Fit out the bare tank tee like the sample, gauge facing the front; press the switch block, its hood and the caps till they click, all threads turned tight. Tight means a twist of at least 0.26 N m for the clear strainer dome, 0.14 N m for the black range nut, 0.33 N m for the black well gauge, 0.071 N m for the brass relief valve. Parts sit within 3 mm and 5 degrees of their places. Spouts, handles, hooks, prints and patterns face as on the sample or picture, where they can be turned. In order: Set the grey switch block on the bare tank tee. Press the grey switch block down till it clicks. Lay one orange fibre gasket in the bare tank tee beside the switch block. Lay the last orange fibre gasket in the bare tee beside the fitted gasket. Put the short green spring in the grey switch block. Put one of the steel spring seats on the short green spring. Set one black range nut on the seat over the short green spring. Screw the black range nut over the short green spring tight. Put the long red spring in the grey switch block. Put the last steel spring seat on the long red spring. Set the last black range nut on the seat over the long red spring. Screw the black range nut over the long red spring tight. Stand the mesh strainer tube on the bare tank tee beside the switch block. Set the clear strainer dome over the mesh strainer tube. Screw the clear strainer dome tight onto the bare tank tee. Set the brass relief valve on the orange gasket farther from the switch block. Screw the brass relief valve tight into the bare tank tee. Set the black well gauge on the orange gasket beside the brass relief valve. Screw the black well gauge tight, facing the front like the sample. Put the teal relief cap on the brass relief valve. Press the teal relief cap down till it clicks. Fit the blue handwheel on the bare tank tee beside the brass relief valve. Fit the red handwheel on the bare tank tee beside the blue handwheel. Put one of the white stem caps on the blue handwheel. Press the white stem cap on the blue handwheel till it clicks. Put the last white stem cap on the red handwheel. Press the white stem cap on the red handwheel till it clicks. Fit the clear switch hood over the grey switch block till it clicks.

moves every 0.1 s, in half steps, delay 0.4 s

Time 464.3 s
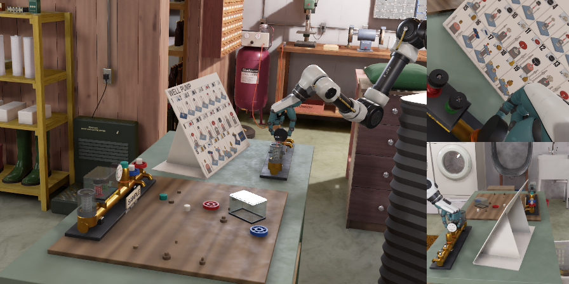C516 R566625712501600502400501497026t517517625i514573625m506544568r490540561l479540555e652612743

R498512495500396496500t499532491m500501498r500501499l500501499
R497510497501398496500
R496508499501398498500
R496508500501394496500t499533490r499501499
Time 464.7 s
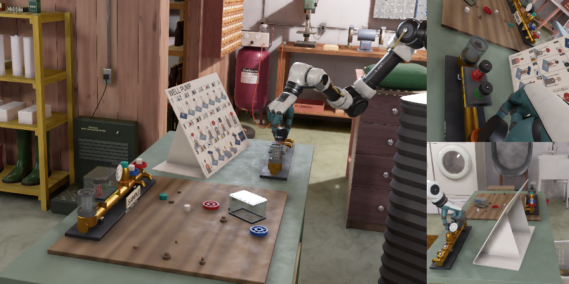C516 R567625711501600503425503434026t517517624i514573625m506544565r490541558l478541553e643604765

R496506500503390497500
R496506499501414496500
R497506497501454496500
hold
